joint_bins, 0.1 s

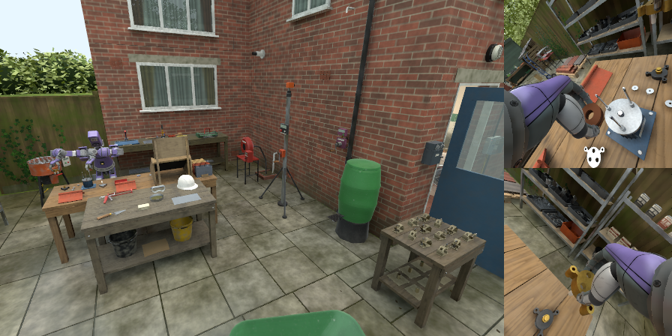R joints 157 71 -108 107 64 -109 96, 489 -439 1037, 2 -5 -100, 33 -94 6, 42, tips 15 17 124, 24 76 126, 6 72 126, -10 43 56. L joints 133 21 -85 105 69 -71 56, 518 -83 1001, 5 -3 -100, -83 55 -6, 45, tips 15 -15 124, 24 -75 126, 6 -75 125, -10 -43 55. Torso joints 336. Base. Camera 4045 544 2097, -85 40 -34, 42 91 1

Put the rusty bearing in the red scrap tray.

128 128 128 128 128 128 128 71 128 128 128 128 128 128 128 128 128 128 128 128 123 143 128 136 127 133 121 81 128 128 128 128 128 128 128 128 128 128 128 128 129 128 128 128
